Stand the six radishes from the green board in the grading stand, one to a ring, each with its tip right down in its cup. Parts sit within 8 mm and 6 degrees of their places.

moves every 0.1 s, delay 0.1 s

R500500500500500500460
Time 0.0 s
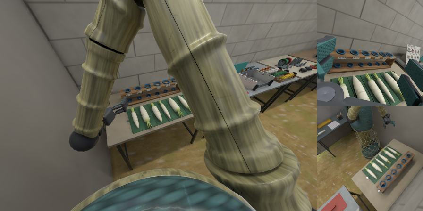C543 R450590358517507598598491483112e500485328

R504502502496499501500
R510506506490497502500
R517511511484495503500
R522514513479493504500e559489520
R524516513476491502500e570489519
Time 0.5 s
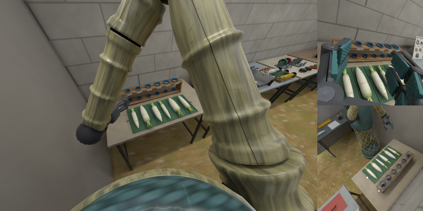C543 R456595362510529595599493492072e518483336

R525516513474489496500
R526516514473487490500
R528518516473484485500
R529518516474481481500e557489492
R527517514476480480500e531476474
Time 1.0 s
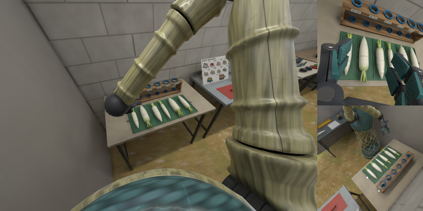C543 R471605370500571570593475526072e557481342

R524514511479481481500e523486483
R523513512482481482500e520497496
R526515515483480482500e519504504
R527516516483478482500
R527517514484476482500
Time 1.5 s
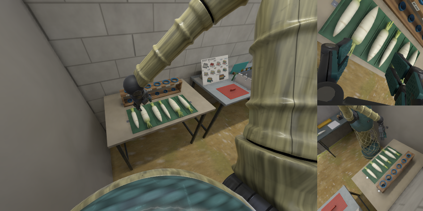C543 R485613377507590542564463568072e569480340

R530518516486473481500
R534520519488469481500
R539522522490465481500
R541523523494461483500
R541524524499460485500
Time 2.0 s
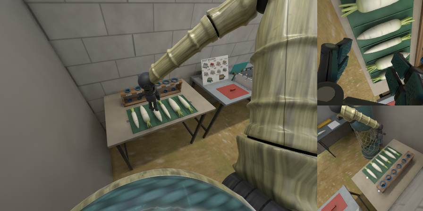C543 R505625388518594530498469595072e583491349

R541523525504460487500
R540523524507459488500
R539522523508458490500
R538522523506458491500
R537521522504458491500
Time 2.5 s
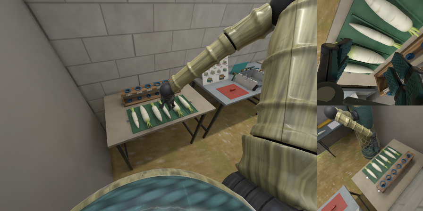C543 R527638402505587549427470561072e600498348

R535520521503457490500
R532519519501458489500e516500491
R530518518500459488500e498493495
R527516516500463487500
R524514513500468487500
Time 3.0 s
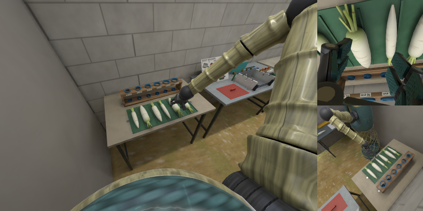C543 R545648412485588546401489490072e604497345

R519511510501475489500
R514508508501483492500
R508505504500492496500
R501501502500498499500
R499499500
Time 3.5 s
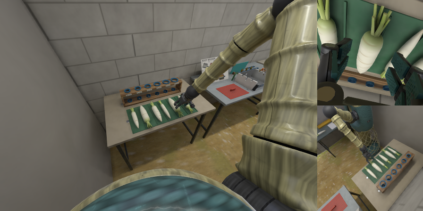C543 R552652416483589541407500462072e597495347

hold
hold
R498509503
R496519508
R495529513
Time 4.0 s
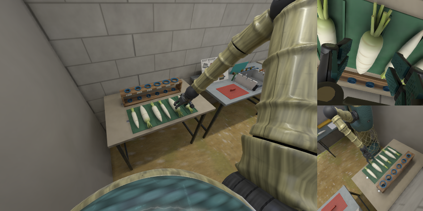C543 R551656417484589542407500463072e597499350

R493534516
R493533515
R495527512e508531516
R497518508e509522510
R499510504e505513505
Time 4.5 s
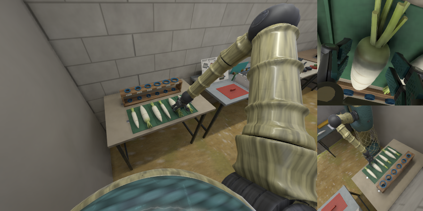C543 R548672424484590541407500463072e597514360

R498504501e503506502
R499500500e502502500
Re501500500
R500500500500500500474
R500500500
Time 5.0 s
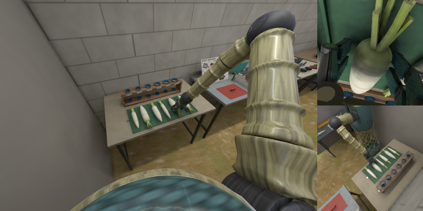C543 R547673425484589542407500463070e598516361

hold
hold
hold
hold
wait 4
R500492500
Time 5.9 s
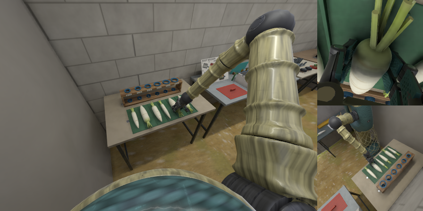C543 R548673425484590541407500463057e598516361

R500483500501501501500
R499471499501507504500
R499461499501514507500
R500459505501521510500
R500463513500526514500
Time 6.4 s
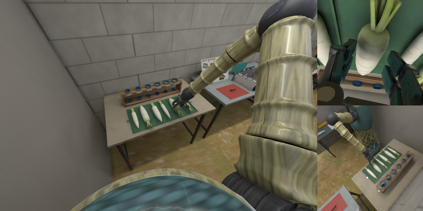C543 R548657426484587546402491482056e602505353

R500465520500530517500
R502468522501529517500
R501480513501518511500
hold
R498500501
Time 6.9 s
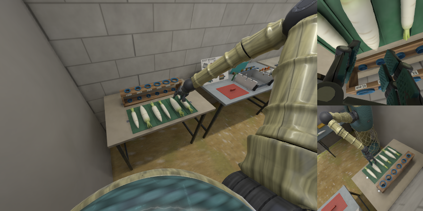C543 R548644433484583553407469520046e612505347

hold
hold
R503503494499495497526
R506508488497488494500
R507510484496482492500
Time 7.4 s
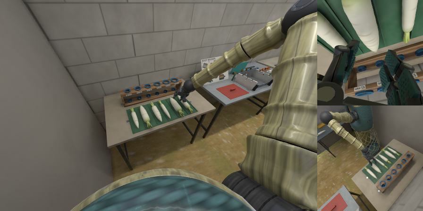C543 R549646431483585550404474512069e608502347

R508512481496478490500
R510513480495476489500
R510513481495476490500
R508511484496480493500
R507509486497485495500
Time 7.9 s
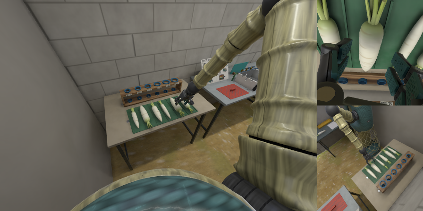C543 R554652421479591535405489472072e588493349

R505505492498492497500
R501501498
hold
hold
R499508503
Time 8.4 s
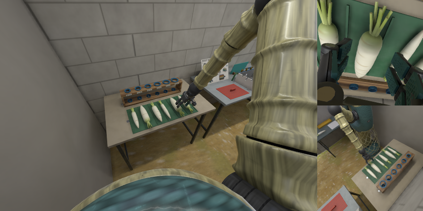C543 R555654419479592532407491465072e585493350

R496518507
R493528510
R492532512
R494530511
R495525509
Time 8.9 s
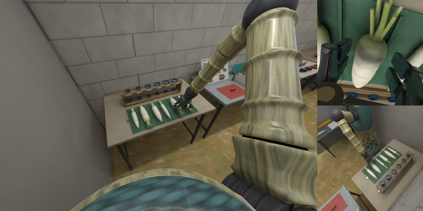C543 R552668424480593532407491465072e586506359

R496517505
R497509503
R498503501
hold
hold
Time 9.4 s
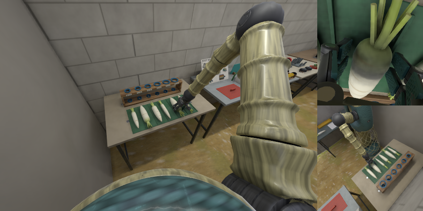C543 R551673426480592532407491465072e587511362

R500500500500500500474
hold
hold
hold
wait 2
R500493500
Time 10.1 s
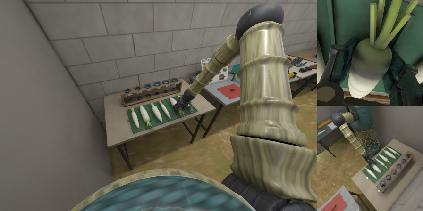C543 R551673426480593532407491465057e587511362

R500484500500501500500
R499471500501507502500
R499461500501514505500
R500458505502521509500
R500460513502527511500
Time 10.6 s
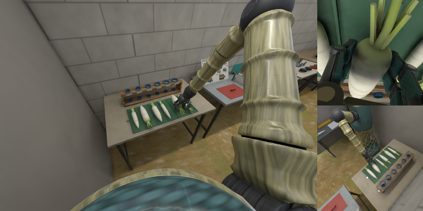C543 R551660427480591536403486480057e587500354

R499463519502530514500e533492483
R498464523502532516500e547502483
R500464526503532517500e556512485
R500465529503532519500e560522487
R499466532503531520500e559530490
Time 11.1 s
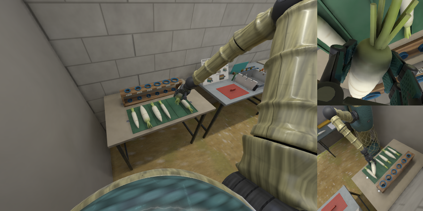C543 R550640439481584551416459536057e608500346

R499467534503530521500e552534493
R499467536504530522500e543535497
R499469536504529523500
R499469537504528524500
R499471537504527525500
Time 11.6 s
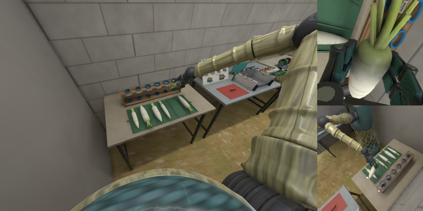C543 R550624458482574565472433569057e628517345

R498472537504526525500
R498472537504526526500
R497474537505525527500
R498475536505523528500
R498478535505522529500
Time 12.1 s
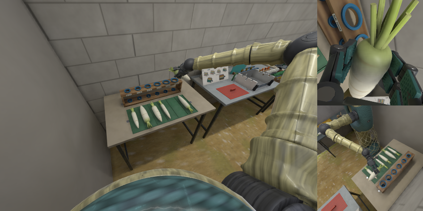C543 R549609479484561578543433561057e632532350

R497480533505522529500
R497482532505521530500
R497485530505519531500
R497490526505517529500
R497494523505515527500
